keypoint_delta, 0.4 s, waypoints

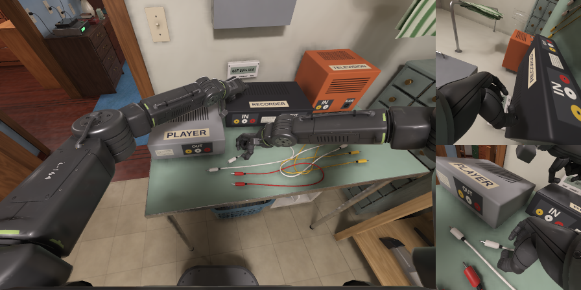R 82 497 373, -32 92 -22, -36 10 93, 13, tips 14 22 91, 14 58 91, 5 37 62, -9 34 55, -18 32 50. L 80 394 589, 17 78 60, -82 45 -35, 13, tips 14 -22 90, 14 -57 91, 5 -36 63, -8 -34 56, -18 -33 50. Base. Head 0 50. Camera 530, 0 77 64, 100 0 0

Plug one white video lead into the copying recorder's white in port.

R480516493504505511497498498t500500500i500500500m500500500r500500500l500500500 L500500500496502499504498502t500500500i500500500m500500500l500500500 B500500500 E500500
